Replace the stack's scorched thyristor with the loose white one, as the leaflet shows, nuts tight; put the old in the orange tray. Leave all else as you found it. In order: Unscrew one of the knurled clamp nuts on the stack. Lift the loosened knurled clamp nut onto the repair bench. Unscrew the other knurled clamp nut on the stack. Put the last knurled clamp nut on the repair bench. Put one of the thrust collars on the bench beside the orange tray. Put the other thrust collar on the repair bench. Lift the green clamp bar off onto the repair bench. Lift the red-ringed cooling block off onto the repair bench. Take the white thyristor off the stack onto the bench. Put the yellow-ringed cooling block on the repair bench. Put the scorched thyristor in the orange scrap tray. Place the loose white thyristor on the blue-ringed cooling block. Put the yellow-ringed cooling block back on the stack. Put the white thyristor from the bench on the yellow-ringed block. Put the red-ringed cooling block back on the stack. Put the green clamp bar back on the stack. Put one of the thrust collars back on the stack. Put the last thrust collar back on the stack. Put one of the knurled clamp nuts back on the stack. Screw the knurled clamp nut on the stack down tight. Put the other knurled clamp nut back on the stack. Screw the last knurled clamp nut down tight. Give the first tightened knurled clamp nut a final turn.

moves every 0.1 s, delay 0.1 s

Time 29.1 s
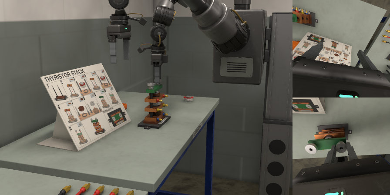C513 R511578674500600500508500600033e531473722 L475544593500600500469500405110e504461538

R500500500500440500500
R500500500500441500500
R500500500500440500500e503493495
R500500500500440500500
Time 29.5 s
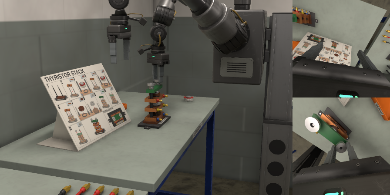C513 R511578674500600500433500575033e532471720 L475544593500600500469500405110e504461538

R500500500500440500500
R500500500500441500500e503493495
R500500500500440500500
R500500500500440500500
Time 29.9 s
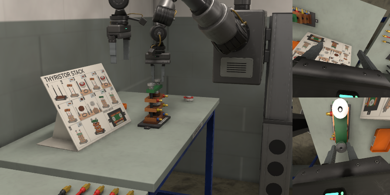C513 R511578674500600500400500503033e533468718 L475544593500600500469500405110e504461538

R500500500500440500500e503493494
R500500500500441500500
R500500500500441500500
R500500500500443500500e503494494
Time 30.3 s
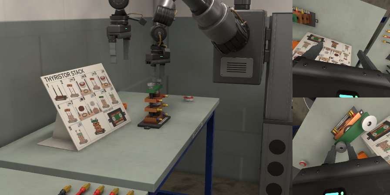C513 R511578674500600500429500429033e534466715 L475544593500600500469500405110e504461538

R500500500500457500500
R500500500500472500500
R500500500500482500500
R500500500500484500500
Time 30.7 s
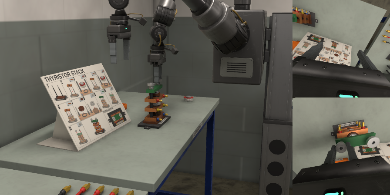C513 R511578674500600500475500403033e535464714 L475544593500600500469500405110e504461538

R500500500500484500500
R500500500500484500500e502496495
R501501499500484500500e511480467
R501500500500487500510e517472450
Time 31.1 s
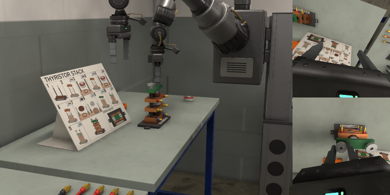C513 R511578674500600500496500400033e535463713 L475544593500600500469500405110e504461538

R501500500500493500508
hold
hold
R499500503
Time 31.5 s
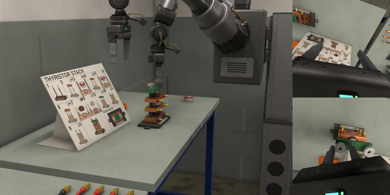C513 R512578674500600500506500400041e539456701 L475544592500600500469500405110e504461538

hold
hold
hold
hold
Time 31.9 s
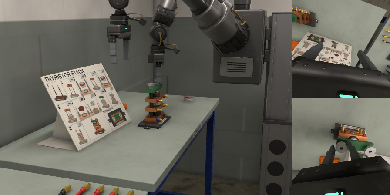C513 R511578674500600500505500400041e539456701 L475544593500600500469500405110e504461538

hold
hold
hold
R501500500500523500500e494509518
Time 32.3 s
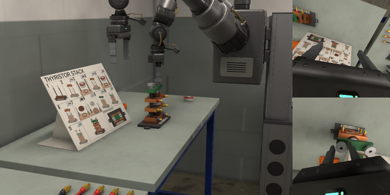C513 R511578674500600500505500400041e539456701 L475544593500600500469500405110e504461538

R501500500500545500500e488519537
R500500500500559500500e485525542
R499500502500559500500e488522530
R499500501500560500500
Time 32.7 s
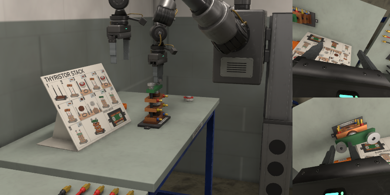C513 R511578674500600500450500414041e536462711 L475544593500600500469500405110e504461538

R500500499500560500500
R501500498501560500500
R501500499500560500500
R500500500500559500500e498504504
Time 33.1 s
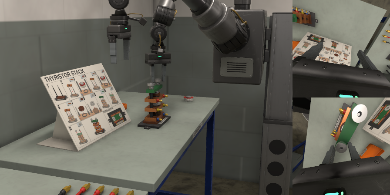C513 R512578674500600500403500478041e533467717 L475544592500600500469500405110e504461538

R500500501500559500500
R500500501500559500500
R500500500500560500500
R500500500500559500500e498505504
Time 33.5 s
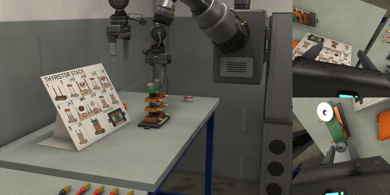C513 R511578674500600500416500555041e532469719 L475544593500600500469500405110e504461538

R500500500500560500500
R500500500500560500500
R501500500500560500500e498506504
R500500500500559500500
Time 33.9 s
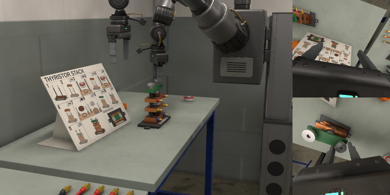C513 R511578674500600499482501598041e531472722 L475544593500600500469500405110e504461538

R500500500500560500500
R500500499500560500500
R500500500500560500500e498505502
R500500500500560500500
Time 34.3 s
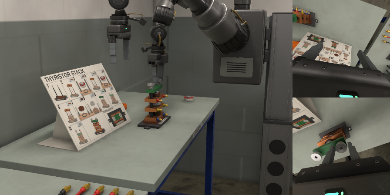C513 R511578674500600500559500580041e530475724 L475544593500600500469500405110e504461538

R500500500500559500500
R501500500500560500500
R500500500500559500500e498505503
R500500501500559499500
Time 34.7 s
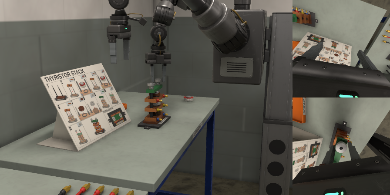C513 R511578674499600500599501512041e529477725 L475544593500600500469500405110e504461538

R500500500500559500500
R501500500500560500500e498506503
R501500500500560500500
R500499500500560500500
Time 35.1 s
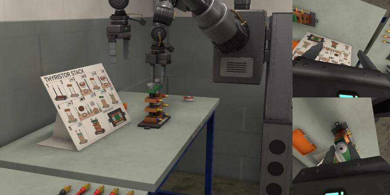C513 R511578674500600500578500437041e528479726 L475544593500600500469500405110e504461538

R500500500500556500500e498506503
R500500500500537500500
hold
hold
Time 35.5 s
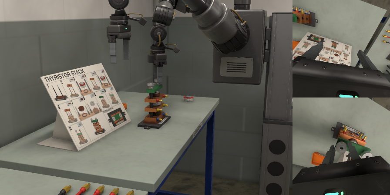C513 R511578674500600500525500403041e528481727 L475544593500600500469500405110e504461538

R500500500500500500486
hold
hold
hold
hold
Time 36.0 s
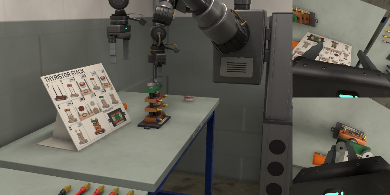C513 R511578674500600500525500403033e528482727 L475544593500600500469500405110e504461538

hold
R501500500500496500493
R501500500500477500504
R501500500500456500500e502494498
R501500500500444500500
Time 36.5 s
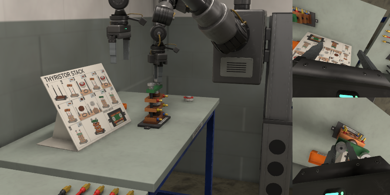C513 R511578674500600500542500409033e528481727 L475544593500600500469500405110e504461538

R501500501500441500500
R500500501500440500500e503493497
R500500501500440500500
R500500501500440500500
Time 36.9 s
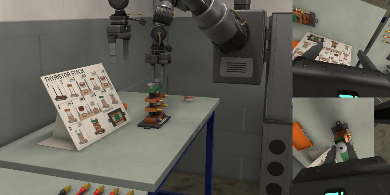C513 R511578674500600500595500468033e529479726 L475544592500600500469500405110e504461538

R500500501500441500500e502493495
R500500501500440500500
R500500501501441500500
R500500501501440500500
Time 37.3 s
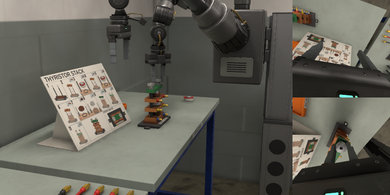C513 R511578674500600499589500546033e530476725 L475544592500600500469500405110e504461538

R500500501500441500500e503492494
R500500501500440500500
R500500501500440500500
R500500501500440500500
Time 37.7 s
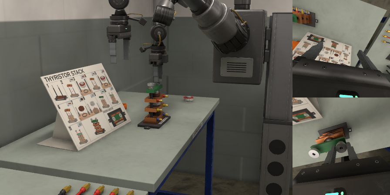C513 R511578674500600500528500596033e531473723 L475544592500600500469500405110e504461538

R500500500500440500500e503492494
R500500500500441501500
R500500500500440501500
R500500500500440500500e503493494
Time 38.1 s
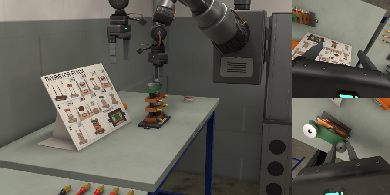C513 R511578674500600500450500587033e532471721 L475544593500600500469500405110e504461538

R500500500500440500500
R500500500500440500500
R500500500500441500500
R500500500500441500500e503492492
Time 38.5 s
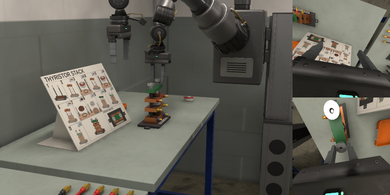C513 R511578674500600500403500523033e533469719 L475544593500600500469500405110e504461538

R500500500500440500500
R500500500500441500500
R500500500500441500500
R500500500500440501500e503493492
